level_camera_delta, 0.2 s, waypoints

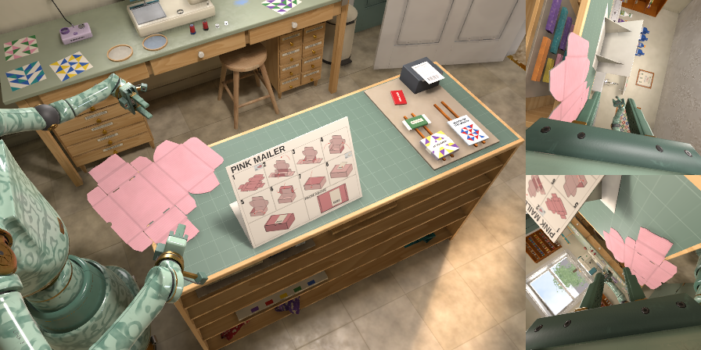R -268 995 526, -4 50 87, -34 81 -48, 35. L -475 1084 1093, 73 1 -68, 2 -100 1, 45. Base. Camera 1220, -3 81 59, 100 4 0

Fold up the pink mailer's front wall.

R450549502505475497499 L505512485479505547517 B500499500
